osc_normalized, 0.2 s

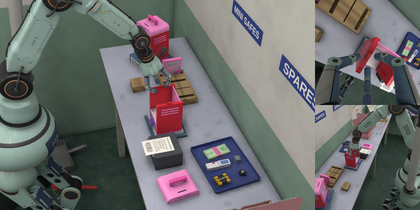R 493 174 993, 31 10 -95, 37 -93 2, 39, tips 0 -28 146, 23 14 147, -24 14 147. Base. Camera 561 -1177 2057, -4 75 -65, 100 6 0

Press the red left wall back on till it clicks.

[0.011, 0.000, -0.084, 0.000, 0.000, 0.000, 0.65, 0.000, 0.009, -0.006, -0.010, -0.008, -0.007, 0.010, -0.003, -0.007, 0.000, 0.000, 0.000]
